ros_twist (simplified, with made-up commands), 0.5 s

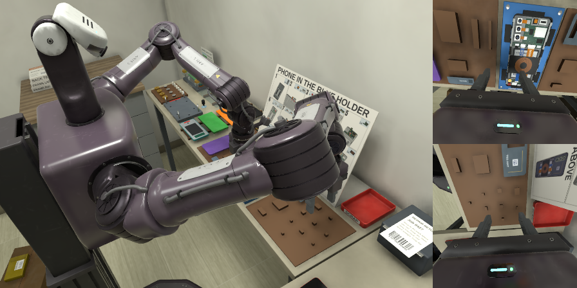R 518 -234 88, 0 0 -100, 100 0 0, 61. L 452 38 49, 0 0 -100, 0 -100 0, 65. Base. Camera 75 -651 723, 31 75 -58, 88 -45 -11

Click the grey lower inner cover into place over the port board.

right_twist: {linear: {x: 0.000, y: 0.001, z: 0.000}, angular: {x: 0.00, y: 0.00, z: 0.00}}
right_gripper: {position: 0.061}
left_twist: {linear: {x: -0.074, y: 0.185, z: -0.009}, angular: {x: 0.00, y: 0.00, z: 0.00}}
left_gripper: {position: 0.078}
cmd_vel: {linear: {x: 0.000, y: 0.000}, angular: {z: 0.000}}
